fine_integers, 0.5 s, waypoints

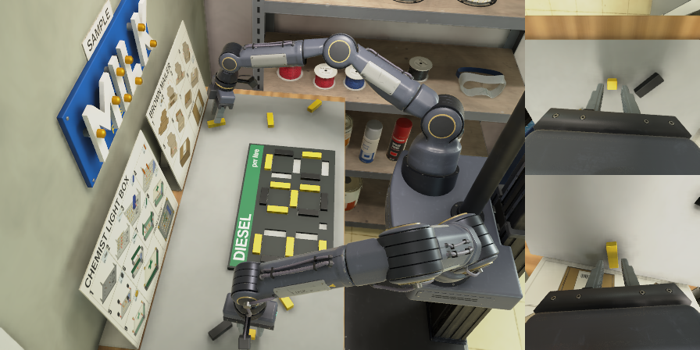R 724 -301 929, 26 11 -96, -39 92 0, 32. L 521 387 927, 0 0 -100, 100 -9 0, 32. Base. Camera 452 813 2008, 7 -63 -77, -99 -11 1
72401,-30094,92877,-5704,28058,835,3174,52100,38713,92690,-23140,-21245,-28,3187,0,0,0

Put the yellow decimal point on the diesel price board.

72448,-29890,91149,-5609,28106,699,3174,52027,38859,90985,-22284,-22133,-11,3187,4,-3,0
